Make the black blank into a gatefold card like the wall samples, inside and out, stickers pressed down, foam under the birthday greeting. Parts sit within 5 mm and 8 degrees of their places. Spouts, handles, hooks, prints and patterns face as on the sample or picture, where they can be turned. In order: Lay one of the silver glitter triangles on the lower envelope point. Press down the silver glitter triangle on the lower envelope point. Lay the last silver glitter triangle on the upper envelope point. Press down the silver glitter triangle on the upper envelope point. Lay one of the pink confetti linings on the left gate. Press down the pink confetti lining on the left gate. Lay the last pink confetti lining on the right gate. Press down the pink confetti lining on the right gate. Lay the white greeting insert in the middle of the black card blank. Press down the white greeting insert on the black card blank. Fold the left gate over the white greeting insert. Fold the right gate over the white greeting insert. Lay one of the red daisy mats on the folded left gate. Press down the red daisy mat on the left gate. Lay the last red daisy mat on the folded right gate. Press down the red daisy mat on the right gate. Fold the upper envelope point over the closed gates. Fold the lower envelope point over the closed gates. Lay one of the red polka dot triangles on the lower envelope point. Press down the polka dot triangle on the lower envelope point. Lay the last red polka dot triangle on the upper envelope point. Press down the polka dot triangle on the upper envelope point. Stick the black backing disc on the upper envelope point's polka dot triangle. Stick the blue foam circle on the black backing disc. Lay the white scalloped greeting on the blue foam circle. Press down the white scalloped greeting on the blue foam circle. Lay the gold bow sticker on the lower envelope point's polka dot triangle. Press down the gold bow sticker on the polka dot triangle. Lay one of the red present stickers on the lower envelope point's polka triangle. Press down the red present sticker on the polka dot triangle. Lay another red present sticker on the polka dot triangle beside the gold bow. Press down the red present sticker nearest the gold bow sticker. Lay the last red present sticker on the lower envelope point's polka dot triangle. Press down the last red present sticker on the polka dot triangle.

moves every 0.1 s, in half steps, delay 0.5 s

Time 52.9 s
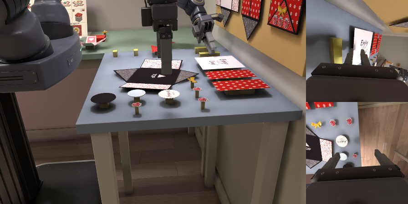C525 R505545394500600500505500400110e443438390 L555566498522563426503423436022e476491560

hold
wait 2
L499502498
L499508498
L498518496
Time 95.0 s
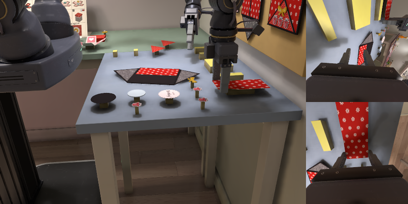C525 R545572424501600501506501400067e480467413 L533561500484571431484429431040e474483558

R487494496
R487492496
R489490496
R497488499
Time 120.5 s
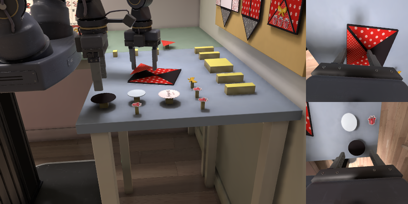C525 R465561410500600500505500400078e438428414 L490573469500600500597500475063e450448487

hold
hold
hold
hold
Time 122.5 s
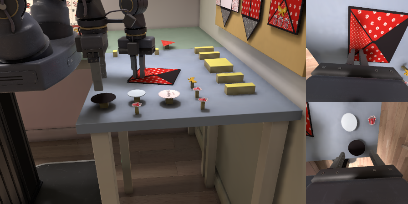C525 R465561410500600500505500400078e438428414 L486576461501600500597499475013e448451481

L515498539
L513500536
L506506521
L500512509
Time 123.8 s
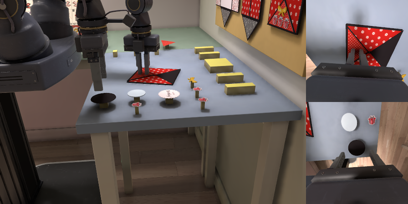C525 R465561410500600500505500400078e438429414 L490576469500600500597500475013e451451486

L498512510
L498510501
hold
hold
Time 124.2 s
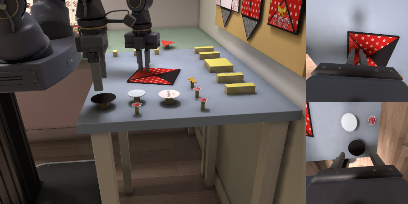C525 R465561410500600500505500400078e438428414 L490575475500600500597500474013e452449491

L498500501
L498490501500500500500
L500464504
L502438513500498500540
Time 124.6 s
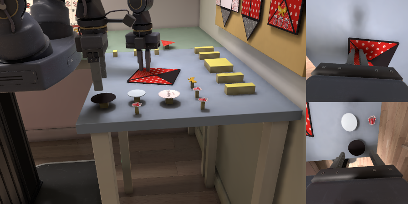C525 R465561410500600500505500400078e438428414 L490576478500600500597500475014e454449492

L509434540500496500540
L520448571500494500540
L525470590500490500540
L527490598500488500540
L529498602500490500538
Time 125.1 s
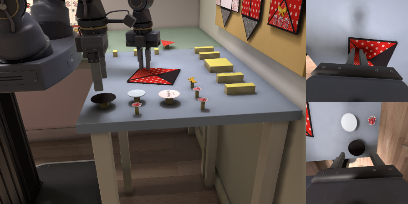C525 R465561410500600500505500400078e438429414 L491573479500600500597500475013e452447493

L529500604500490500500
L529500602500490500500
L528498600500490500500
L529498602500488500500
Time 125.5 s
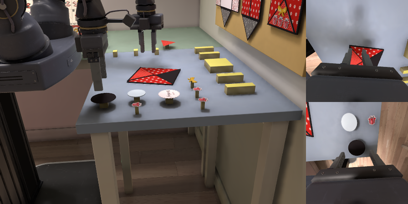C525 R465561410500600500505500400078e438428414 L495562492500600500598500479037e449440504

L528498600500488500500
L528500600502490499500
L529500602502490499500
L529500602500488500500
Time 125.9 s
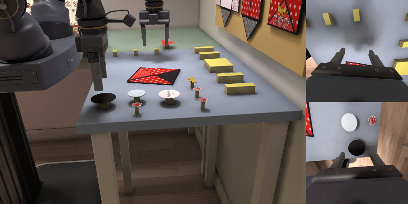C525 R465561410500600500505500400078e438428414 L502562514500600500599500487075e454441517

L528500600499488498500
L524512589501490497500
L519526569502494499500
L511538539500496500500
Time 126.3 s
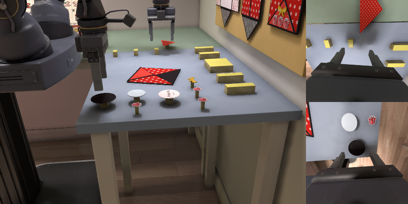C525 R465561410500600500505500400078e438428414 L509562536500600500600500496075e458444528

L503540510
L499528498
L499514498
hold
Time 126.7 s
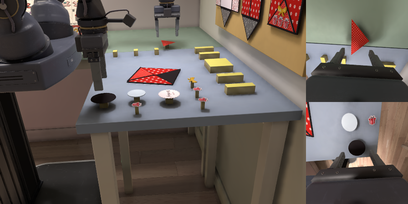C525 R465561410500600500505500400078e438428414 L515563557500600500600500504075e462450539

L497500499
hold
hold
hold
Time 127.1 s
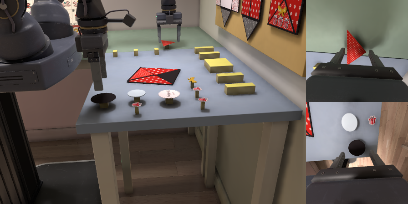C525 R465561410500600500505500400078e438428414 L517571562500600499600500506075e466456542

hold
hold
L499498498
hold
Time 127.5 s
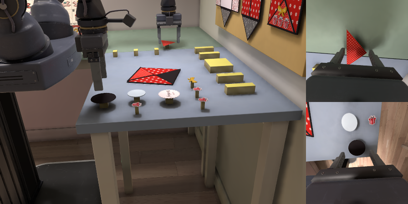C525 R465561410500600500505500400078e438428414 L517572562500600500600500506075e466456542

hold
hold
L497498499500500500484
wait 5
L498498501
L498494501
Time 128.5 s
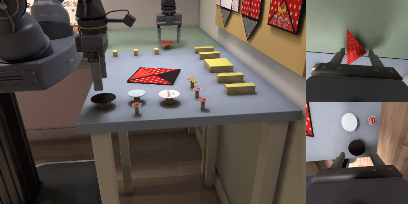C525 R465561410500600500505500400078e438428414 L517572562500600500600500506069e466456542

L499478498500502500500
L498458496500504500500
L496454475500524500500
L495468440500558500500
L492486417500582500500
L493494410500592500500
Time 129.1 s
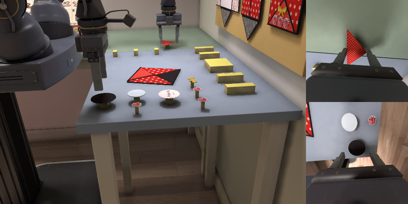C525 R465561410500600500505500400078e438428414 L517571562500600500600500506063e466456542

L493498405500596500500
L494498407500594500500
L493498405500594500500
L492500403500594500500
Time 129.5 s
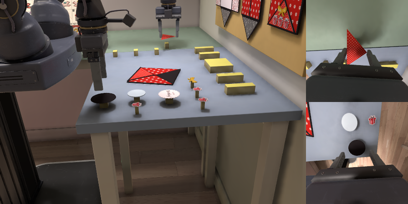C525 R465561410500600500505500400078e438428414 L516563556500600500599500483063e462450540

L493500405500594500500
L494498407500594500500
L493498405500596500500
L493498410498592501500
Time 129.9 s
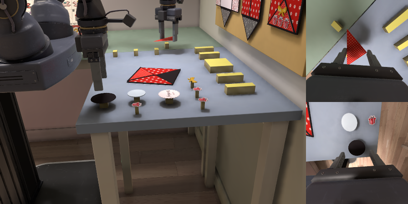C525 R465561410500600500505500400078e438428414 L515563536500600500564500423063e460447536

L492500408498594501500
L493500410499594498500
L493498405499596498500
L493498405500596500500
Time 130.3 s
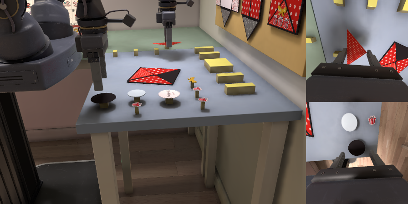C525 R465561410500600500505500400078e438428414 L513563514500600501496501400063e461448531

L493500405500596500500
L493500405500594500500
L493508419500582500500
L494526438498564501500
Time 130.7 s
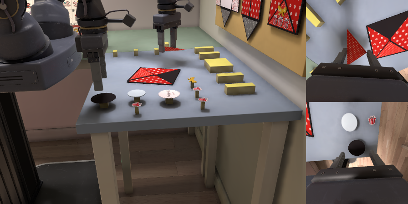C525 R465561410500600500505500400078e438428414 L512563494500600500431500428063e464451527

L496532460497542499500
L496522484499518498500
L496512497
L499504503
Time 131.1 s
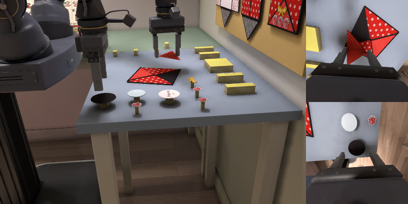C525 R465561410500600500505500400078e438428414 L510563473500600501400500492063e469457519

hold
hold
hold
hold
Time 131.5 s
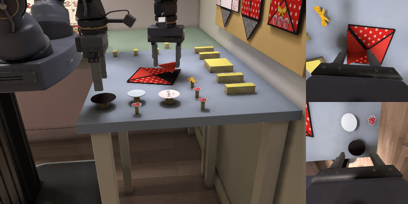C525 R465561410500600500505500400078e438428414 L509568463500600500403500526063e472463514

hold
L497498504
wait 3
L498504501
L498512501
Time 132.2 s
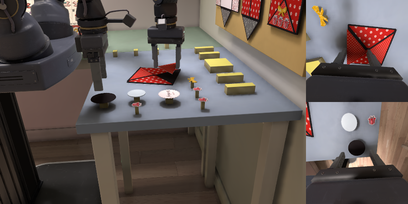C525 R465561410500600500505500400078e438428414 L509569464500600500403500526063e472463514

L497522504
L496528504
L496522502
L498512501500502500510
L498506501500502500508
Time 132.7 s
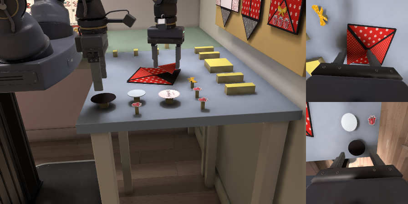C525 R465561410500600500505500400078e438428414 L509569464500600500403500526063e472463514

hold
hold
hold
hold
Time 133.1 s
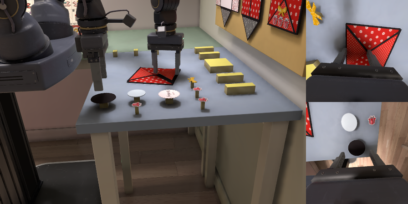C525 R465561410500600500505500400078e438428414 L509575464500600500403500526063e474466513

hold
hold
L498494501
L499490498500500500460
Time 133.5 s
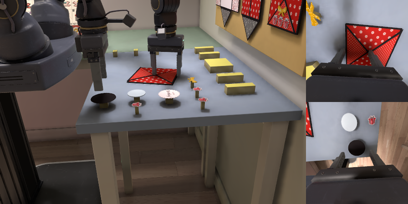C525 R465561410500600500505500400078e438428414 L509576464500600500404500526071e474467513

L498492483500500500460
L499496467500500500460
L500498460
L499500462
L498502479499500498460
L499504494499500498468
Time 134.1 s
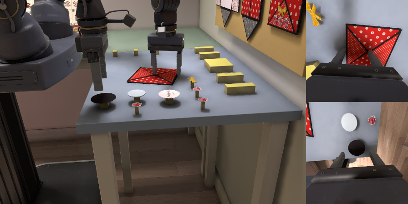C525 R465561410500600500505500400078e438428414 L509574464500600500404500526071e474466513

L498508501
L498510501
hold
hold
